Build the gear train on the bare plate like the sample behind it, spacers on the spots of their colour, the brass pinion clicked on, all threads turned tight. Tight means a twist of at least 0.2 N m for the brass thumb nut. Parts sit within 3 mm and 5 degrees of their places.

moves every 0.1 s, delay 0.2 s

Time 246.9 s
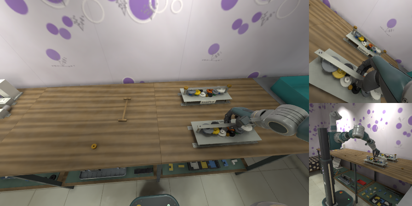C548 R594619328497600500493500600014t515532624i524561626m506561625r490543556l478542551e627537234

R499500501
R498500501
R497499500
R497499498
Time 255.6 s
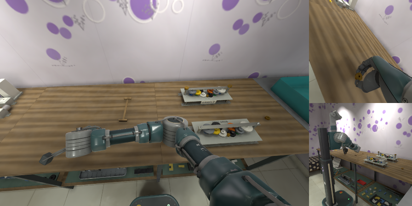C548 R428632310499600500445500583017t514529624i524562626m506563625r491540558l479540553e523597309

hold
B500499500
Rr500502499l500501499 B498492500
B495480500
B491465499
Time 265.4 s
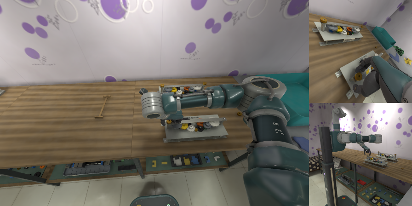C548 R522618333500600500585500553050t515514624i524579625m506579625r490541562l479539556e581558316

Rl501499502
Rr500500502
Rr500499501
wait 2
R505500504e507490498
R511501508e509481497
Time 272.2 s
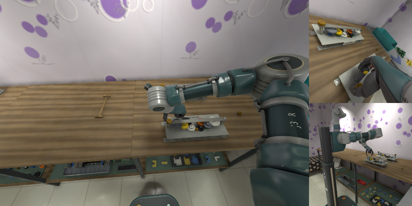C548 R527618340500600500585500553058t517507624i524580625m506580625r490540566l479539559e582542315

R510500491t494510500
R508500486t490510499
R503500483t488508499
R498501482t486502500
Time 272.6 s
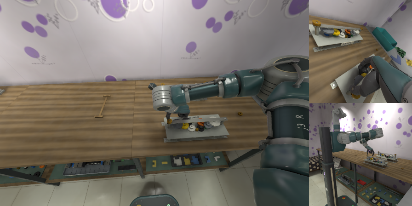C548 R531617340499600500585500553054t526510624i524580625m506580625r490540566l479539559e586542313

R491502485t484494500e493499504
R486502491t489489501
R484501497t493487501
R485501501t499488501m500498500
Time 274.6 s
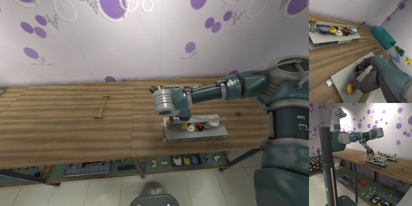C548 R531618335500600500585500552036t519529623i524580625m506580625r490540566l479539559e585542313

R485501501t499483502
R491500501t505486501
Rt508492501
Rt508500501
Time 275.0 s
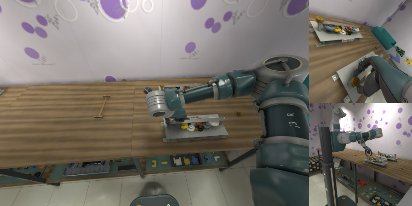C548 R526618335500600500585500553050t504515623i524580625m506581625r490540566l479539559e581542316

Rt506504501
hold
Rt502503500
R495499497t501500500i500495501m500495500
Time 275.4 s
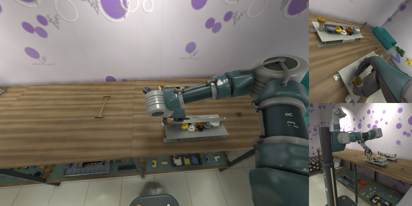C548 R525618335500600500585500553054t513510625i524580625m506580625r490540566l479539559e580543316

R489498493
R487498491500488500500i500495500m500495500
R492500493500466500500i500494500m500494500e513491492
R498500496500448500500m499497499e532486481
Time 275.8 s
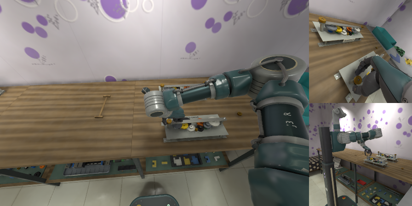C548 R524618334500600500585500553050t515512625i524577626m507579626r490540566l479539559e579543317

R501499498501441500500t500505499i499497499m500499499e547488471
R500499499501440500500t501511499i499495499m500497499r500500498l500501498
R499500499500440500500t500504500i500499500m500495500r500501500l500500501e554496458
R499499499500441500500t500505500l500500501
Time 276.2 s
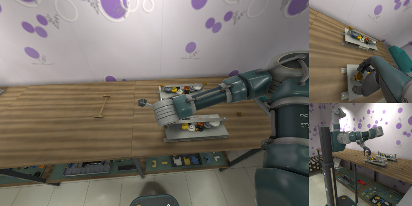C548 R522618333500600500540500592045t515513625i524571626m506575625r490540566l479539559e589538311

R499499499501444500500t500504500r500500501e539493460
R500499499501450501500i500499500
R499499499501461501500t500502500i500501500
R499499500500471501500t500501500e504485490
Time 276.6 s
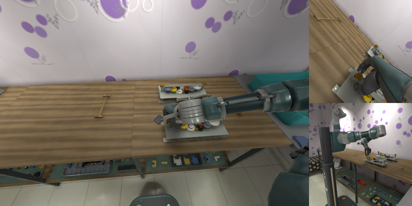C548 R522618333501600499462501592034t515520624i524570626m506570625r490541566l479539560e606536296

R499499500500477500500i500501500
R499499499500478500500e489472501
R499500498500478500500e488475503
R500499500500479500500e494488502
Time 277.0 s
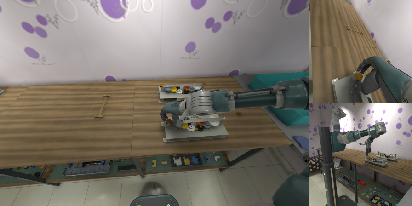C548 R522618333500600500425500566032t515523624i524570626m506570625r490540566l479539560e608530291

R499499500500479500500e505510500
R499500499500478501500
R499500498500478500500e512534499
R499499498500478500500
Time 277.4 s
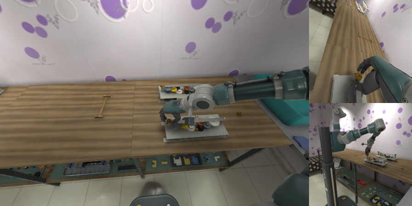C548 R522618333500600500407500538032t515523624i524570626m506570625r490540566l479539560e607528292

R499500498500475500500t499500500e507535502
R499499498501463500500e499539510
R500500499500452500500
R499500499500444501500
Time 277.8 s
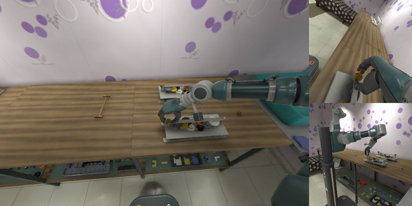C548 R522617333500600500401500511032t515523624i524570626m506570625r490540566l479539560e609538293

R498500499500442501500e466510534
R498499499501440500500
R499499500501444500500e461502531
R499499499500463500500
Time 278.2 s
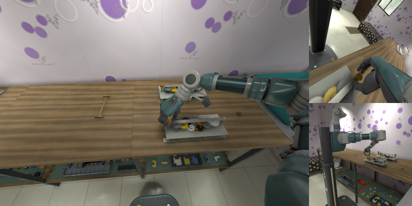C548 R522617333499600499418499443032t515523624i524570626m506570625r490540566l479539560e601547302

R500500499500484499500
hold
hold
hold
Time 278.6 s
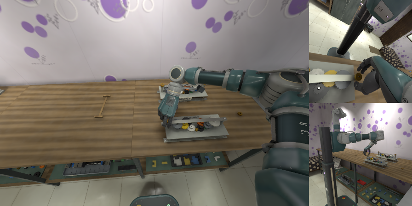C548 R522617333499600499459499409032t515523624i524570626m506570625r490540566l479539560e591548311

hold
R500500499
R501500500t500502500i500497500m500497500
Rt500508500i500494500m500495500
Rt500510500m500495500
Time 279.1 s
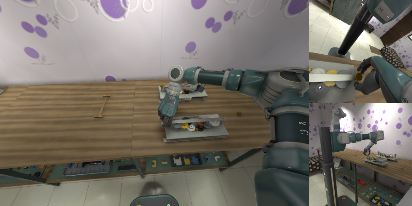C548 R522617333500600500459500409032t515523624i524570626m506570625r490540566l479539560e591548311

Rt500504500i500494500m500495500
Rt500503500i500495500m500500499
Rt501504499i499497499m500497499l500500499
Rt502515495i499494497m500493497r500500498l500500498
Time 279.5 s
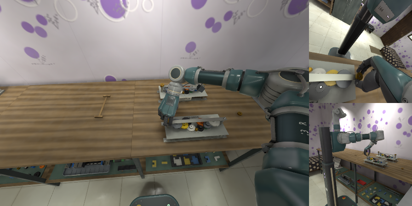C548 R523618333500600499459499409020t515530624i524563626m506566626r490540566l479539560e591548311

Rt502518494i498492497m499490497r500500497l501500497
R499500499500504500500
R499499498500521500500i499491498m499490497r500500497l501501497
R499499498501539500500r500500497e527498480
R499499499500550500500l500500498
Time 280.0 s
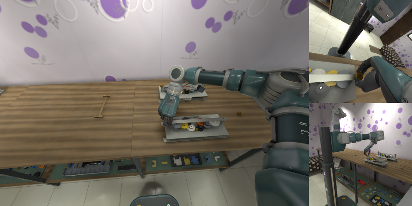C548 R523618333500600499455499411017t516532624i523563625m506565625r490540563l479539557e591548311

R498499499500552500500t501517494i498492497r500500497l500500498e532495471
R498500499500553500500t501519493i498491497m500489496l500500498
R498500499501551500500t501517494i498492497m500490496r500501497l500501498
R498499499500546500500m500491496l500501498e519488476
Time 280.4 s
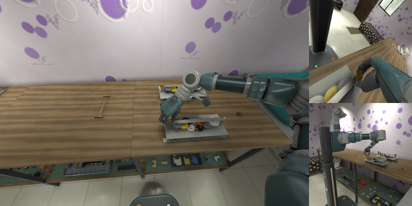C548 R522618333500600500409500458016t516532624i524562625m506565625r491540560l479540554e603547301

R498500500500541500500
R499500500500537500500t501517494r499501498
R499500500500535500500t501519494l500501499
R499500500500533500500t501521493i498491497m500489496r499501499e508505491
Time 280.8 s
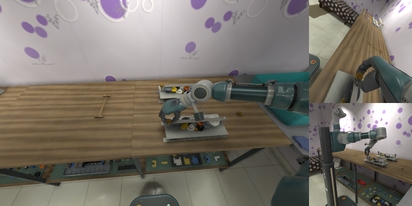C548 R522618333501600500402501519016t515531624i524562625m506564625r491541557l479541552e611542292

R499500500500532500500t501520493m500490496r500502499e509520492
R499500500500536500500t502523492i499491497m500489496e508534494
R500500500501541500500t501517494i499493498m499491497e503536500
R500500501501546500500
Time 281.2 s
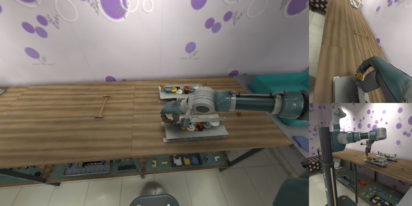C548 R522618333500600499420500560016t514531624i523561625m507565625r490542556l478542551e613543288

R500500501500549500500t503520493i498492497m499489495
R499500501500552500500t504522492i498490497m500488495
R500500501500553499500t505525490i498489496m500487494
R500499501501544499500t506525491
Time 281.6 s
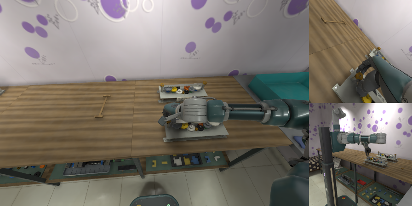C548 R521618333499600499479500598016t512532623i524561625m506564625r490543556l478542551e608555296

R501499500500525499500t508525491i497491497
R501499500500509499500
Rt511525490
hold
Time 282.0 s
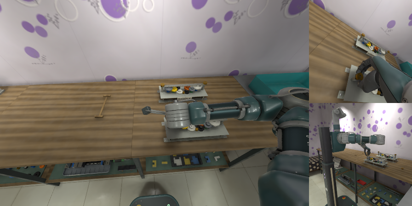C548 R522617333499600500519500598015t509532623i524560625m507565625r490543556l478542551e600558304

R502499500500503499500
R502499500499522499500t511525490
R501500500499541500500e464499526
R500500500499536499500i497489496
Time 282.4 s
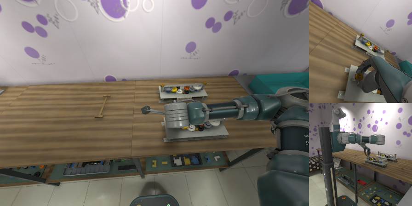C548 R521617333499600500529500596016t512532623i524561625m507564625r490543556l478542551e597559306

R501499499500518498500t512525490i498490496m498485494
R503500498t516526491i498492497
hold
Rt517526490
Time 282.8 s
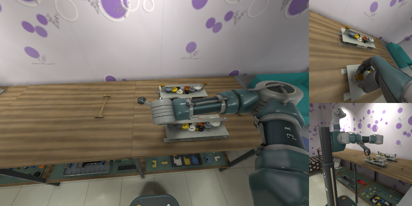C548 R521617333500600501557499582015t508532623i524559625m507565625r490543556l478542551e589559312

R501500499499511500500e491489506
R501500499498533500500t514525490i497490496m500488495e474477516
R501500499499541499500e468474519
R500499499499528499500t514524490i496489496m500489495
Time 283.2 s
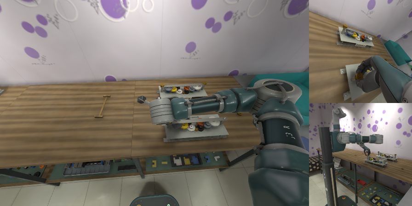C548 R521618333499600501564500577015t512532624i525561625m506564625r490543556l478542551e588558313

hold
Rt515525490i496486495
Rt509526490
Rt503520493i498489497m500492497
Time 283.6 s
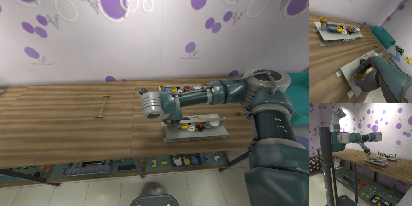C548 R522618333500600500585500552015t519532624i524562625m506563624r490543556l478542551e580552317

Rt500508498i499496499m500497499
R499498499t499499500i500501500m501500500
Rt500499500m500501500
Rt500498500i500502500m500501500
Rt500498500i500502500m500502500
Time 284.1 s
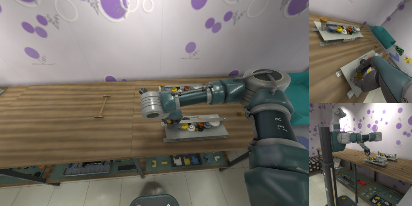C548 R522618333500600500585500552018t520530624i524563626m506564625r490543556l478542551e579552317

Rt499495500i500505500m500505500r500499501l500500501
Rt497494500i500506500m500506500r500498504l500499504
Rt496495500i500504500l500499503
Rm501501500r500499507l501498505
Rt498499500r500499505l500500503
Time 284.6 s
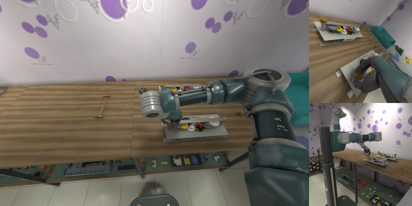C548 R522617333500600500586500552030t518525624i524569626m506570625r490542558l478541553e579552317

Rr500500504l500500503
Rt499500500r500500502l500500502
Rr500500502
R500500499
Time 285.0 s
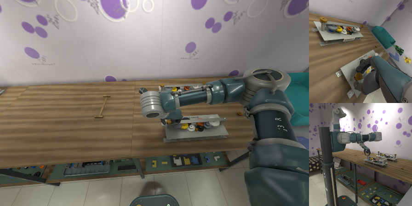C548 R522617333500600500586500552032t516523624i524570626m507570625r490541564l478540557e579552317

R500501499l501500501e498485500
R500501498500492500500e499475499
R499500499500476500500
R500500499500462500500l500499501e523483487
R501501499501456500500
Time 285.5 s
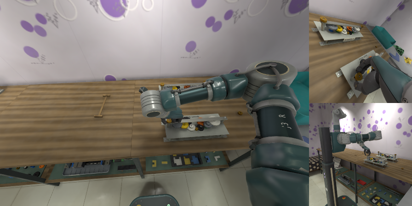C548 R522616333500600500584500555032t515523624i524570626m507570625r490541566l479540559e579545317

R500499499501455500500
R499499499500456500500m500502501
R499499499500456500500
R499499499501455500500
